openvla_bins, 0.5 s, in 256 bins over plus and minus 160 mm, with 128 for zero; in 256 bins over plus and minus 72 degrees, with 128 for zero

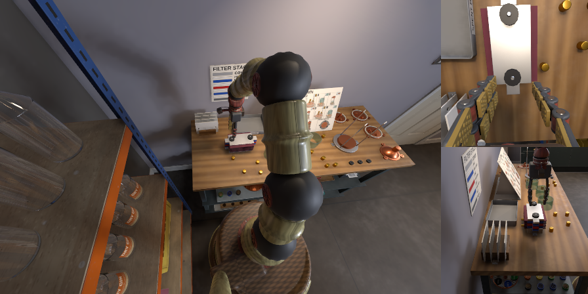R 75 -96 950, 0 56 83, 12 82 -56, 54. Base. Camera 924, 0 -55 -83

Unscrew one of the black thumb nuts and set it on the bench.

127 135 139 129 127 129 98 128 128 128
